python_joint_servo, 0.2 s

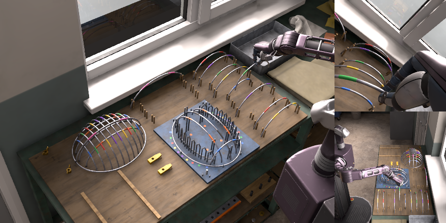R joints 124 40 -121 90 87 -49 45, 613 -163 219, 10 3 -99, 98 14 10, 0, tips 13 31 105, 14 45 106, 5 37 56, -8 35 50, -18 34 45. Torso joints 613. Base. Camera -387 679 1269, 62 -29 -73, -40 -92 3
arm.servo_j([2.166, 0.706, -2.110, 1.566, 1.519, -0.852, 0.786])
arm.gripper.move(0.000)
arm.move_thumb(0.013, 0.031, 0.105)
arm.move_index(0.014, 0.045, 0.106)
arm.move_middle(0.005, 0.037, 0.056)
arm.move_ring(-0.008, 0.035, 0.050)
arm.move_little(-0.018, 0.034, 0.045)
torso.move(0.613)
base.move(0.000, 0.000, 0.000)

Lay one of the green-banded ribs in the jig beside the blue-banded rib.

arm.servo_j([2.250, 0.666, -2.094, 1.739, 1.465, -0.931, 1.002])
arm.move_thumb(0.014, 0.039, 0.103)
arm.move_index(0.015, 0.038, 0.103)
arm.move_little(-0.017, 0.034, 0.045)
